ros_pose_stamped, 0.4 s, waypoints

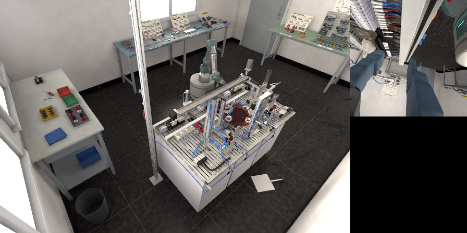R 385 -19 902, 1 77 -64, -100 2 0, 55. Base. Camera 1627 -1753 2240, -58 45 -68, 61 79 0
pose: {position: {x: 0.3850, y: -0.0191, z: 0.9017}, orientation: {x: -0.634, y: 0.648, z: 0.297, w: 0.301}}
gripper: {position: 0.0550}
base: {forward: 0.0000, left: 0.0000, turn_left: 0.000}

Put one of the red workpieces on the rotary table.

pose: {position: {x: 0.3845, y: 0.0013, z: 0.8412}, orientation: {x: -0.642, y: 0.639, z: 0.300, w: 0.299}}
gripper: {position: 0.0410}
base: {forward: -0.0001, left: 0.0002, turn_left: 0.000}
